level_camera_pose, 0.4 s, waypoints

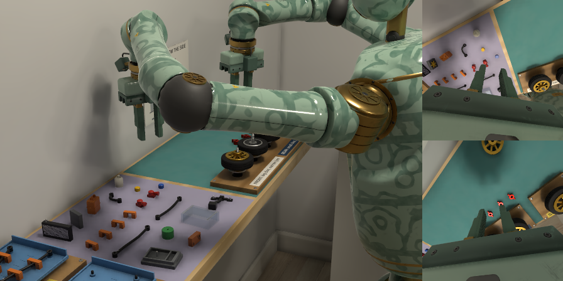R 72 453 1508, -3 100 4, 82 0 58, 29. L -134 428 1162, 0 100 0, 88 0 48, 29. Camera 558, -1 36 93, 100 1 0
R518613627497600504582500558029 L466607540500600500588500548029

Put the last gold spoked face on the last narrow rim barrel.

R505625659493599509582500558029
